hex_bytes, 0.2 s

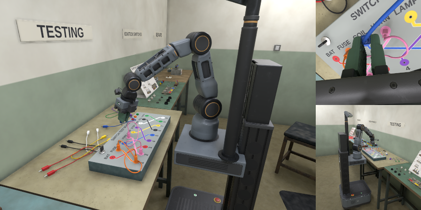R -159 375 844, -26 96 6, 63 13 77, 11. Base. Camera 532, 1 34 94, 100 -2 0

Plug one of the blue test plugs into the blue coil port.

6CB76C87E7AF9706F2FFF800800800
